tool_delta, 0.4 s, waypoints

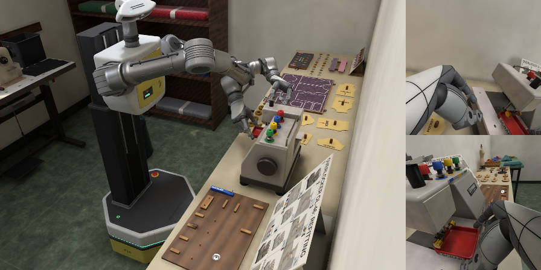R 184 770 1179, 59 77 -26, -40 0 -92, 47, tips 12 8 134, 16 95 136, 7 47 80, -11 44 71. L 298 712 1298, -37 53 -76, -90 0 43, 7, tips 16 -34 134, 17 -67 135, 7 -47 80, -11 -43 71. Base. Camera 894, -2 55 83, 100 4 0

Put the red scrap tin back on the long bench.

R500500500500500500491t501508500i500491500m500500499r500500500 L500500500500500500501t500500500i500500500m500501500r500499500 B500500500
